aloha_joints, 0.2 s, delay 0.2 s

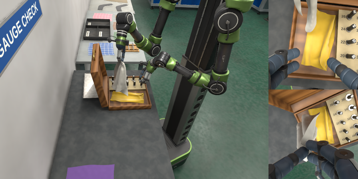R joints -7 8 134 28 -109 153, 454 -128 379, 0 0 -100, -63 -78 0, 0, tips 0 -17 143, 12 -3 145, -12 -3 145. L joints -50 -18 125 26 -68 108, 312 -76 217, 40 -16 -90, -35 -94 1, 44, tips 0 31 146, 12 -30 147, -12 -30 147. Torso joints 841. Base. Camera 888 771 1015, -39 -64 -66, -88 47 7
[-0.865, -0.321, 2.185, 0.456, -1.182, 1.888, 0.35, 0.000, 0.031, 0.146, 0.012, -0.030, 0.147, -0.012, -0.030, 0.147, -0.117, 0.138, 2.339, 0.496, -1.897, 2.668, 0.00, 0.000, -0.017, 0.143, 0.012, -0.003, 0.145, -0.012, -0.003, 0.145, 0.841, 0.000, 0.000, 0.000]

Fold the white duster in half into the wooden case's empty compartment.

[-0.855, -0.422, 2.179, 0.445, -0.920, 1.694, 0.35, 0.000, 0.032, 0.145, 0.012, -0.030, 0.147, -0.012, -0.030, 0.147, -0.144, 0.118, 2.357, 0.381, -1.846, 2.778, 0.00, 0.000, -0.001, 0.137, 0.012, -0.014, 0.138, -0.012, -0.016, 0.138, 0.841, 0.000, 0.000, 0.000]
